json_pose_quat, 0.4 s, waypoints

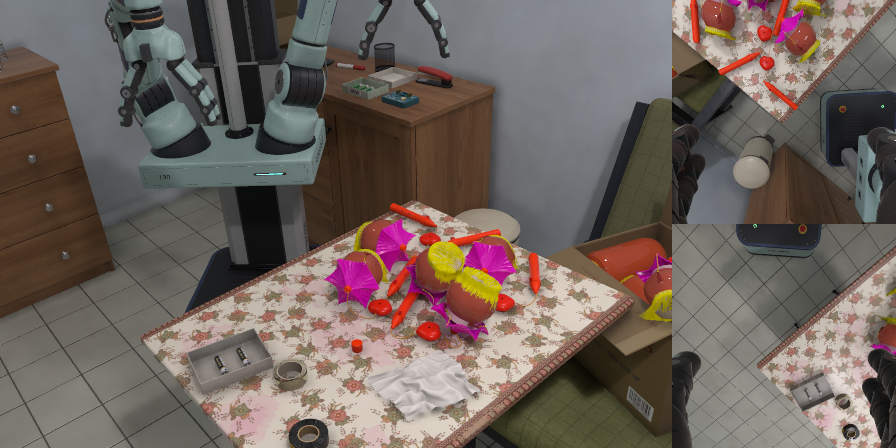R 624 57 1132, 0 0 -100, 0 100 0, 152, tips 0 -91 177, 15 90 178, -15 90 178. L 356 522 1165, 0 0 -100, 0 -100 0, 152, tips 0 91 177, 15 -90 178, -15 -90 178. Camera 1801 545 1562, -86 -13 -50, -10 99 -8
{"right": {"position": [0.624, 0.057, 1.132], "rotation": [0.000, 0.000, 1.000, 0.000], "gripper": 0.152, "thumb": [0.000, -0.091, 0.177], "index": [0.015, 0.090, 0.178], "middle": [-0.015, 0.090, 0.178]}, "left": {"position": [0.356, 0.522, 1.165], "rotation": [0.000, -1.000, 0.000, 0.000], "gripper": 0.152, "thumb": [0.000, 0.091, 0.177], "index": [0.015, -0.090, 0.178], "middle": [-0.015, -0.090, 0.178]}}

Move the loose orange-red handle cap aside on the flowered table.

{"right": {"gripper": 0.129, "thumb": [0.000, -0.076, 0.177], "index": [0.015, 0.073, 0.179], "middle": [-0.015, 0.073, 0.179]}, "left": {"position": [0.410, 0.512, 1.125], "rotation": [0.003, -1.000, -0.007, -0.015], "gripper": 0.129, "thumb": [0.000, 0.076, 0.177], "index": [0.015, -0.073, 0.178], "middle": [-0.015, -0.073, 0.178]}}
